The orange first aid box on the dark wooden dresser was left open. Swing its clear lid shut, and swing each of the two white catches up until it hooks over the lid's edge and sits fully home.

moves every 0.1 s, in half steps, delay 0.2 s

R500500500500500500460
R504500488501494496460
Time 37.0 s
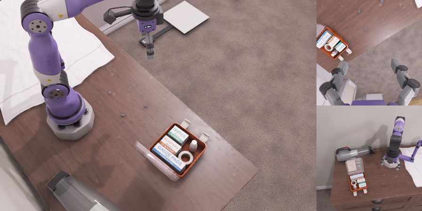C557 R490647397500600500480500598082

R508500471502486489460
R510502468502484487500
R509500472501488488460
R504500473500492490460
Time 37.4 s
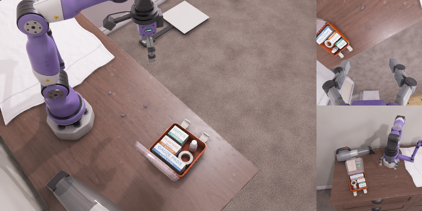C557 R491647393505600501474500597069

R501500474498492492460
R503498475496490492460
R504498476496490492469
R503500478496492492500
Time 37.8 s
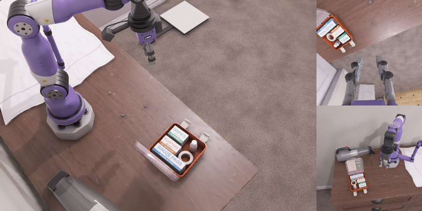C557 R492647388512599502467502594019

R505504479497492493500
R505504479498492492500
R505504465495486487500
R507504434486476478500
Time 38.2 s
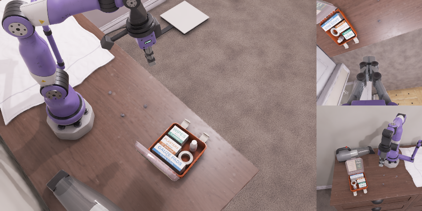C557 R493647383519598501460506591000

R508506411478468475500
R505510401470464477500
R500514401465464481500
R496518400459468486500
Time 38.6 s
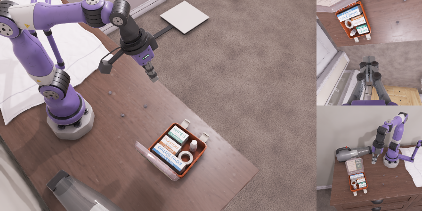C557 R495648368533594496446523581000

R493520401457468492500
R489522403455470498500
R484526404453470504500
R480528406453470512500
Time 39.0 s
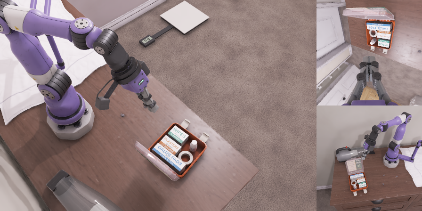C557 R494652347545587479431549554000

R477530406454472517500
R473532409454472522500
R472530417458474522500
R477522438468478519500
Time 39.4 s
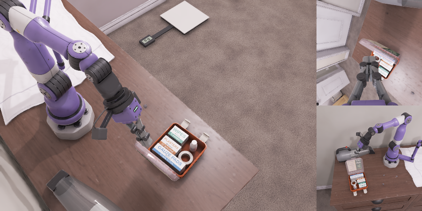C557 R490659327544581461418554519000

R483516461478486514500
R491508482
hold
hold
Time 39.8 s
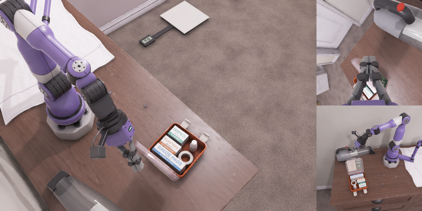C557 R485663315541577451411546497000

hold
R498518499
R498538496
R497556493
R498564496
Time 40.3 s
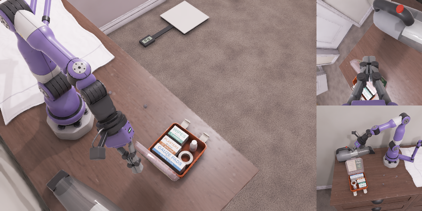C557 R485665315541577450411545497000

R506552509
R517532524
R528504534
R533482537500498500500
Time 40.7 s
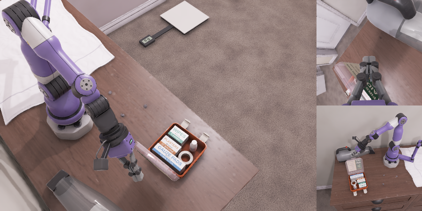C557 R485677314541577450411546497000

R537474542496496499500
R540476547490492500500
R548484557478482504500
R555494565465474505500
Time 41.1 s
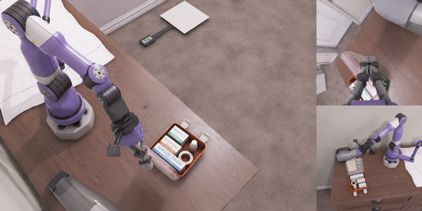C557 R493675324542575449411545494000

R559510570459470506500
R560524575459472506500
R555542575472482505500
R550556568486492503500
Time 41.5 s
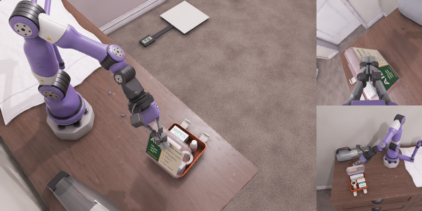C557 R505675338549563439413536467000

R538564558
R530568548
R521562534503498499500
R511554522
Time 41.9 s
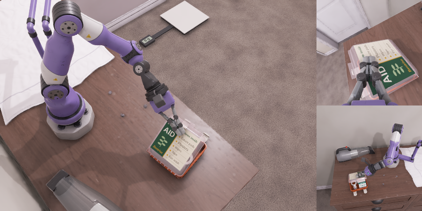C557 R514685351552557436414531458000

R505540513
R503528509
R501514506
hold
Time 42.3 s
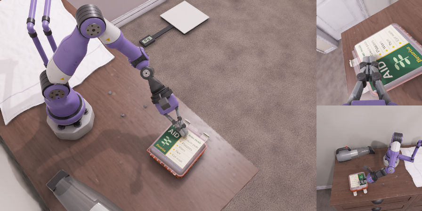C557 R517697357552557436415531458000

R500506500
hold
R500504500
R502496501
R503488507501500503500
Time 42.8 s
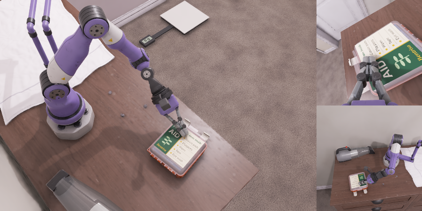C557 R518698357552557436415532458000

R505486521497502505500
R507490539493506510500
R512496564488510518500
R514502582486512524500
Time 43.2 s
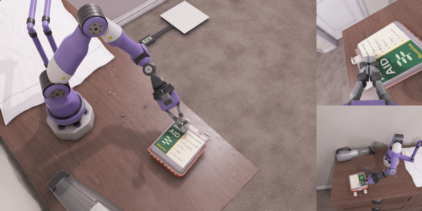C557 R519696362549557434413527459000

R513516584487510523500
R511534576490508522500
R505552552492508519500
R498562528495506514500
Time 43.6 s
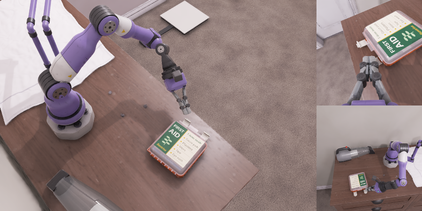C557 R521698378535557426407510464000

R501554503
R505540486501500503500
R508522478
R508504478500500500500
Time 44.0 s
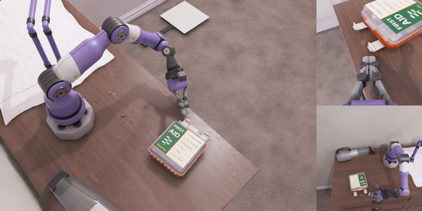C557 R521710382527557423406500467000

R506488485
R501478491
R498474492
R496476488
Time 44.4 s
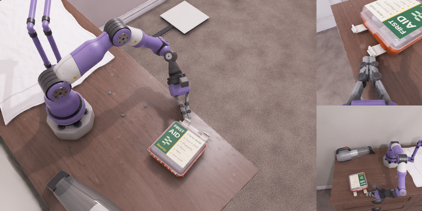C557 R522710379527557423406500467000

R494480484
R492484483
R491488484
R491492489
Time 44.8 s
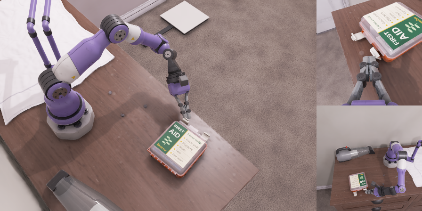C557 R521705376527558423406500467000

R495496494
hold
hold
R520502502
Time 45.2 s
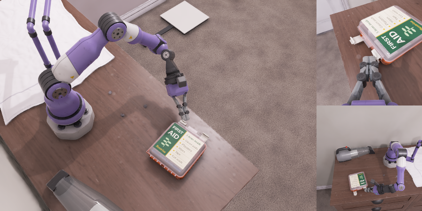C557 R520704374527557423406500467000

R544506503
R559518495
R562528484
R547532474
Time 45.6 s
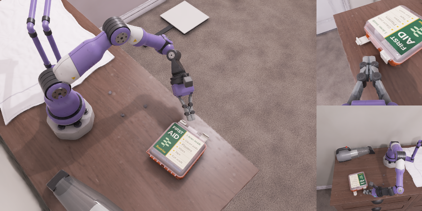C557 R526705374527557423405500468000

R530532467
R519520469
R511504476
R506490485
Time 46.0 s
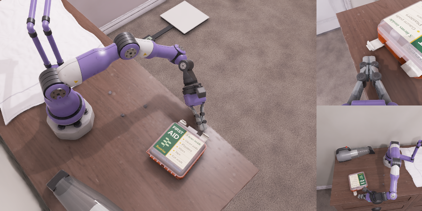C557 R535711368526557422405500468000

R502480489
R501474488
R500476486
R498480482
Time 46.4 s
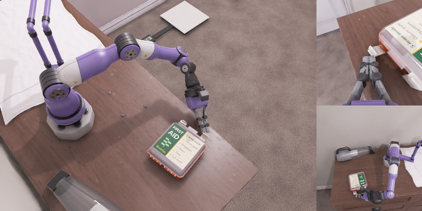C557 R536708365527557423406500467000

R495484482
R495488487
R496492492
hold
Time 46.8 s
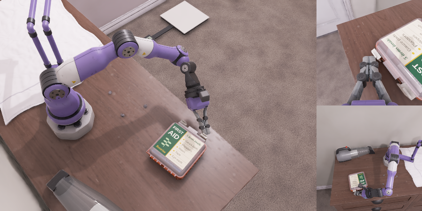C557 R536704361527557423406500467000

hold
R500500500
hold
R500496500
R500482500
R499466502
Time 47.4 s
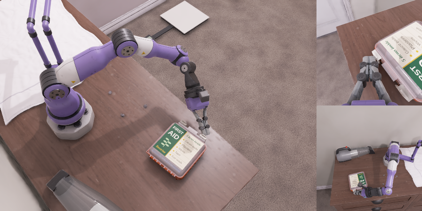C557 R535704360527557423406500467000

R488464496506500502500
R475470487514500505500
R461482478520500506500
R457496478522500508500
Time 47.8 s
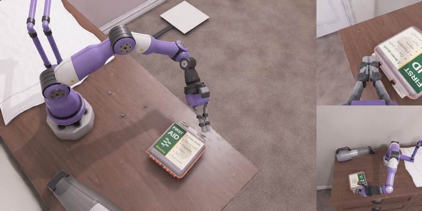C557 R534698360527559424406500467000

R467510485515500506500
R483520493
R494522498
R498518499
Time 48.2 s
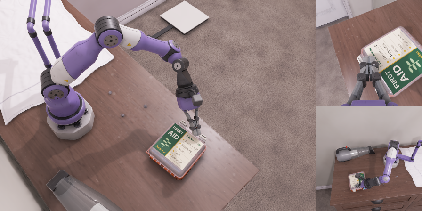C557 R526697356524570433406500467000

R498522499501500503500
R498526499
hold
R498524499
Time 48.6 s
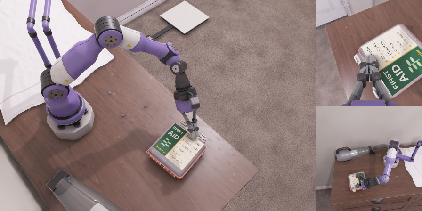C557 R526698356524569432406501467000

R498516499
R498508499
R498498499
R498492499503500502500
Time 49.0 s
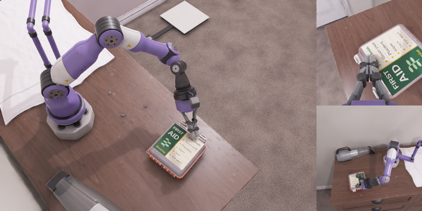C557 R526698356524569432406501467000

R500490500
hold
hold
hold
